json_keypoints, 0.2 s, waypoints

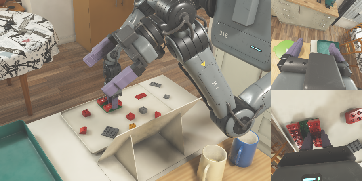R 262 -530 33, 0 0 -100, 1 100 0, 30. L 659 52 639, 79 -20 -58, -12 -98 17, 94. Base. Camera 939 553 984, -50 -66 -56, -81 59 3
{"right": {"points": [261.9, -530.2, 152.8, 261.9, -555.1, 32.8, 262.4, -504.7, 32.9]}, "left": {"points": [564.0, 76.5, 708.6, 651.6, -3.6, 648.9, 665.7, 107.8, 629.0]}, "base": [0.0, 0.0, 0.000]}

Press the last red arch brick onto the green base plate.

{"right": {"points": [261.9, -529.9, 148.8, 262.0, -539.9, 28.8, 262.3, -519.9, 28.8]}, "left": {"points": [564.0, 76.4, 708.4, 651.6, -3.6, 648.7, 665.7, 107.8, 628.8]}}
